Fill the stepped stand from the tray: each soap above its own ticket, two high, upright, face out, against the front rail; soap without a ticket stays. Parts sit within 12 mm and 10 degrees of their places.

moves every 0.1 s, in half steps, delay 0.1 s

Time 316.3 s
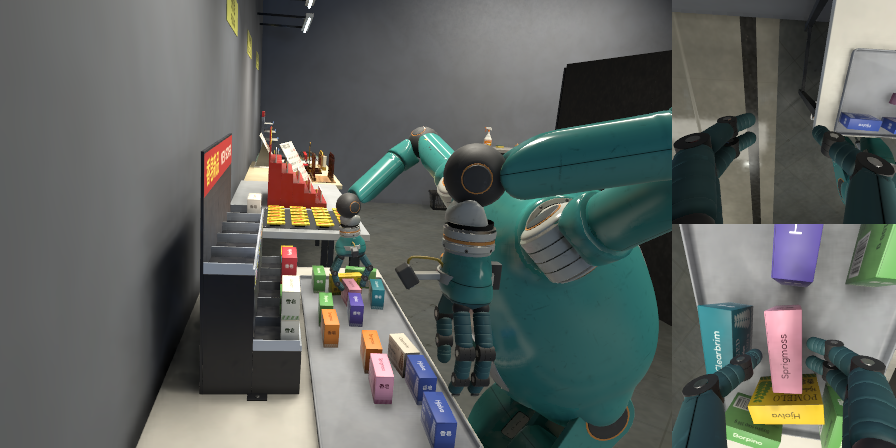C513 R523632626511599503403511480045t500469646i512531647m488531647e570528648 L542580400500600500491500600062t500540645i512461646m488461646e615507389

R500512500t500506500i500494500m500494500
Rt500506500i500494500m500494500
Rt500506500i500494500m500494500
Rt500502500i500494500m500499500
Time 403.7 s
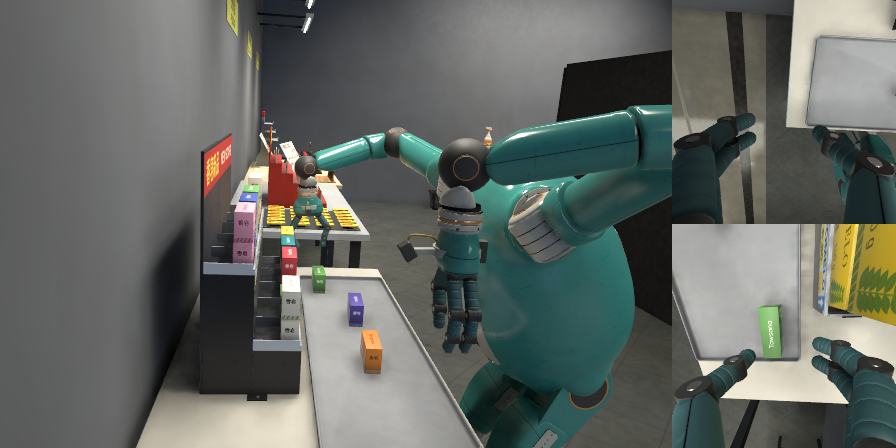C513 R492613654510599501401510490062t500460646i512539646m488539647e554530671 L546580427500600500491500600062t500540645i512461646m488461646e619506417

R529552505
R517528503
hold
R501500498
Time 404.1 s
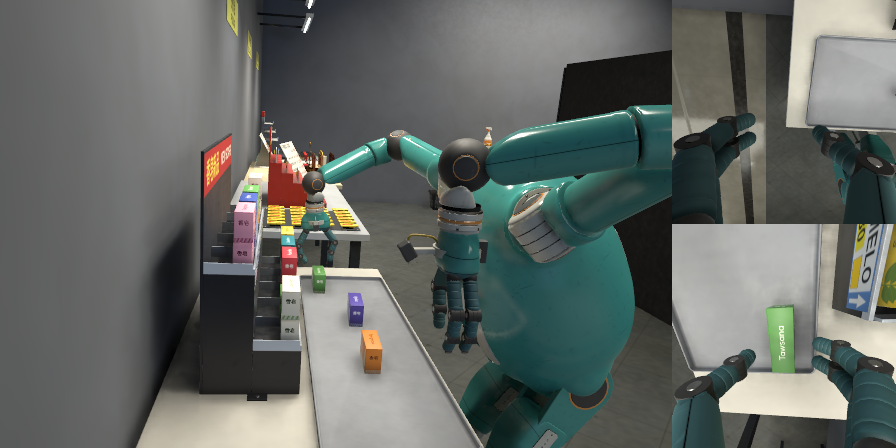C513 R496621654510600501401510490062t500460646i512539646m488539647e556531672 L546580427500600500491500600062t500540645i512461646m488461646e619506417

hold
R500502500t500504500i500496501m500496500
R505514503t500505500i500495501m500495500
R510530503501500498500i500495500m500495500
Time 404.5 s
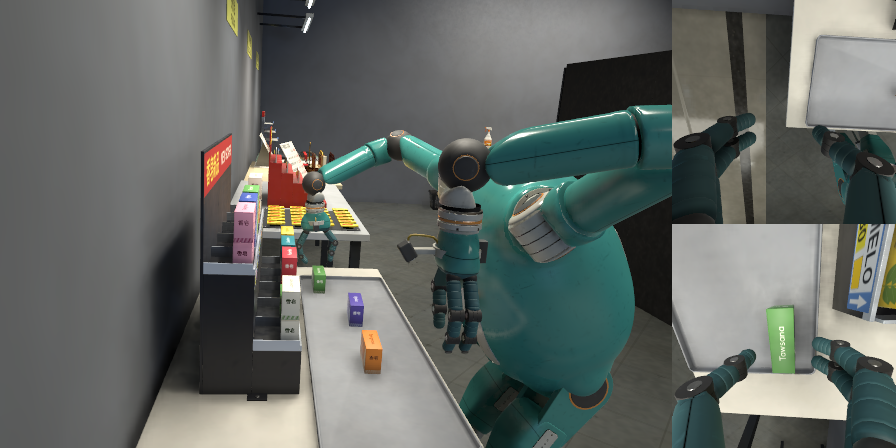C513 R497622654510599501401510490057t500462646i512537647m488537647e556532672 L546580427500600500491500600062t500540645i512461646m488461646e619506417

R508542502t500505500i500495500m500495500
R505546503t500505500i500495500m500495500
R503538502t500506500i500495500m500495500
R502530501t500506500i500495500m500495500
